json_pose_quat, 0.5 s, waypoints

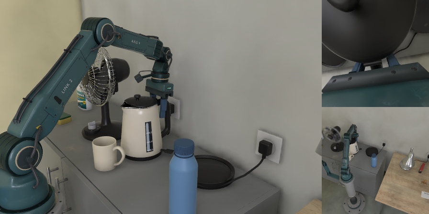R 524 159 140, -10 0 -99, 0 100 0, 50. Camera -115 -686 536, 58 74 -33, 79 -61 0
{"arm": {"position": [0.524, 0.159, 0.140], "rotation": [0.050, 0.000, -0.999, 0.001], "gripper": 0.050}}

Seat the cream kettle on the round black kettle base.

{"arm": {"position": [0.524, 0.160, 0.139], "gripper": 0.010}}
